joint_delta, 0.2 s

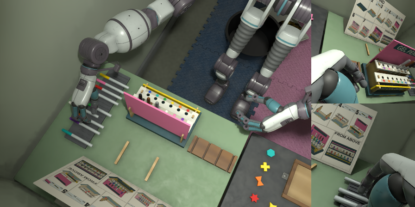R joints 28 20 10 90 41 -55 -15, 757 -393 57, 27 21 -94, 96 4 29, 23, tips 22 36 153, 30 79 155, 6 79 155. L joints 0 21 0 133 57 -70 49, 441 87 163, -12 -88 -47, -95 -3 31, 40, tips 21 -28 153, 30 -88 155, 6 -88 154. Torso joints 526. Camera 927 46 1147, -30 -22 -93, -57 82 -1

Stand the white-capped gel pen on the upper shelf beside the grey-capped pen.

R525537478478460451508499t500500500m500500500 L500500500500500500500501t500501500i500500500m500500500
